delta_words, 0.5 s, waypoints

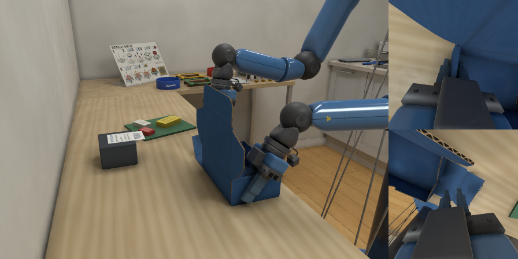R 67 328 888, -11 98 -18, -80 2 59, 18. L 121 407 622, -53 83 -17, -31 0 95, 22. Base. Camera 432, 0 35 94, 100 1 0

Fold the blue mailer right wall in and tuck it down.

R left 28 away 47 tipnear 2 cw 34 close 18 L left 1 down 9 near 1 tipleft 1 B500500500
